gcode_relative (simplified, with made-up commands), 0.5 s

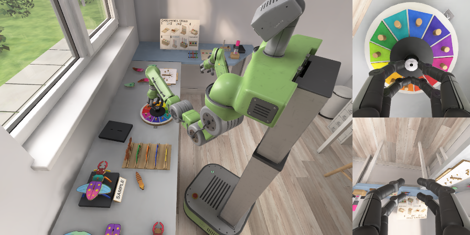R 527 -463 147, 51 -40 -76, 62 79 0, 25, tips 18 -21 146, 18 20 146, -18 20 146, -18 -20 147. L 600 21 53, 0 0 -100, 25 97 0, 19, tips 19 17 145, 18 -18 146, -18 -5 141, -18 5 141. Base. Camera -72 652 840, 44 -56 -70, -78 -63 2

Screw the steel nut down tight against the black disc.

T1 G91 G1 X0.0 Y0.0 Z0.0 A0.0 B0.0 C0.0 S25.5
T2 G91 G1 X-14.6 Y-11.0 Z-0.2 A0.2 B0.3 C-62.3 S3.9
